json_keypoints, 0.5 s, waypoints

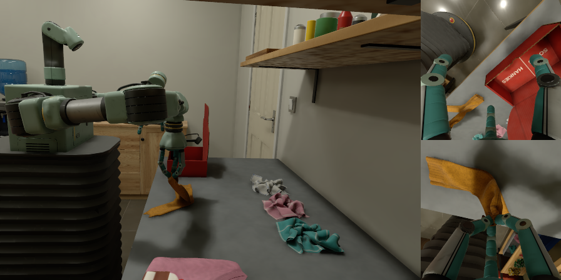R 434 -76 125, -1 0 -100, -25 -97 0, 3, tips 0 -2 147, 9 10 145, -11 8 147. L 338 331 199, 0 0 -100, 26 97 0, 142, tips 0 82 147, 71 -41 147, -71 -41 147. Base. Camera 474 -1041 443, 9 98 -20, 100 -8 4
{"right": {"points": [435.0, -76.7, 245.0, 437.1, -65.2, 125.0, 431.3, -87.7, 125.0], "thumb": [0.0, -2.0, 146.6], "index": [9.1, 9.7, 145.1], "middle": [-11.2, 7.8, 146.6]}, "left": {"points": [338.0, 331.0, 318.9, 358.8, 409.2, 198.8, 316.8, 252.7, 198.9], "thumb": [0.0, 82.0, 146.6], "index": [71.1, -41.0, 146.5], "middle": [-71.1, -41.0, 146.5]}, "base": [0.0, 0.0, 0.000]}

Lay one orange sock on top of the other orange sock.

{"right": {"points": [408.9, -108.9, 195.7, 421.4, -92.9, 75.7, 396.7, -125.0, 75.7], "thumb": [0.0, 20.4, 131.0], "index": [-13.9, -8.0, 126.8], "middle": [16.0, -9.8, 125.0]}, "left": {"points": [338.1, 331.3, 318.7, 358.9, 409.3, 198.6, 316.7, 252.8, 198.9]}}
